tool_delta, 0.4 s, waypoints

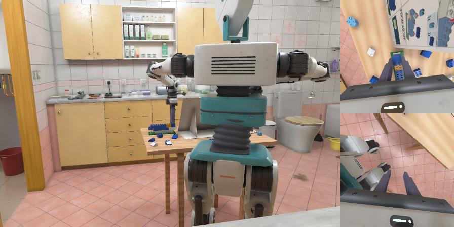R 437 330 1250, 0 100 0, 78 0 63, 46. L 12 390 1694, 0 100 0, 19 0 -98, 30. Base. Camera 475, 0 19 98, 100 1 0

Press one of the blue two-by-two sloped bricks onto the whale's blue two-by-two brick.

R500500500500500500500 L499502509499499500470 B500500500
